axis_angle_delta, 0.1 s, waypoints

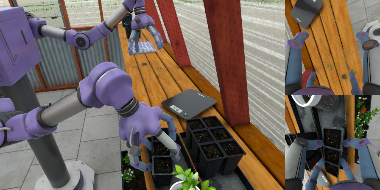R 737 -571 1051, 46 -3 -88, -56 76 -33, 81, tips 0 -52 178, 54 2 179, 2 49 177, -53 -1 178. L 758 54 1176, 14 -26 -95, -86 -52 2, 195, tips 0 110 179, 110 0 179, 0 -110 179, -110 0 179. Camera 669 -940 1484, 4 85 -53, 100 -8 -4

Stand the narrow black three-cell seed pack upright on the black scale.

right position: 0.0 0.0 1.0; rotation: -0.44 -0.76 -0.49 0.8; gripper: 6.6; thumb: 0.0 0.9 -0.2; index: -1.6 -0.6 -0.5; middle: -0.3 -0.7 -0.2; ring: 1.4 0.0 -0.4
